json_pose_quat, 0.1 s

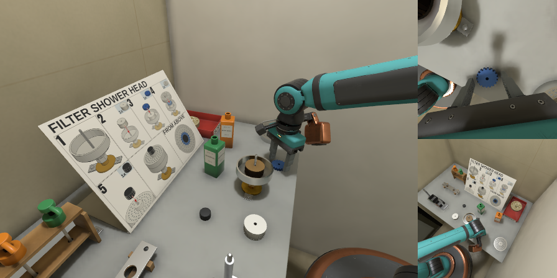R 480 -150 22, 0 0 -100, 79 -61 0, 59. Camera 430 411 458, 41 -73 -56, -88 -48 -1
{"arm": {"position": [0.480, -0.150, 0.022], "rotation": [0.001, 0.897, 0.443, 0.001], "gripper": 0.059}}

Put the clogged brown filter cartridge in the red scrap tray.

{"arm": {"position": [0.482, -0.144, 0.063], "rotation": [0.001, 0.862, 0.507, 0.000]}}
